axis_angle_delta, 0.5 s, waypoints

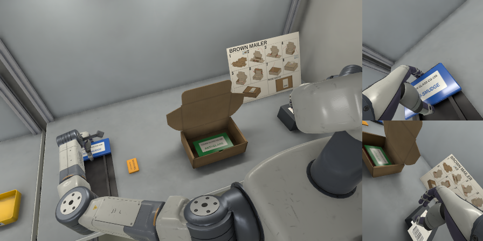R 442 -358 172, 0 0 -100, 90 43 0, 31, tips 15 24 125, 24 70 125, 6 70 125, -10 41 66, -22 39 60. L 660 538 34, -1 0 -100, -100 -1 1, 83, tips 15 1 125, 24 -97 126, 6 -97 126, -10 -40 59, -21 -39 53. Base. Camera -62 303 868, 65 -18 -74, -33 -94 -5

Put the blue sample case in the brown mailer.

right position: 0.0 0.0 0.0; gripper: 3.1; thumb: 0.0 0.1 0.0; index: 0.0 0.0 0.0; middle: 0.0 -0.1 0.0; ring: 0.0 0.0 0.0; little: 0.0 0.0 0.0
left position: 0.1 -0.1 4.5; gripper: 6.8; thumb: 0.1 -1.5 0.1; index: -0.1 0.8 0.2; middle: 0.0 0.7 0.0; ring: 0.0 -0.1 -0.2; little: 0.1 -0.1 -0.1
base: 0.0 0.0 0.0
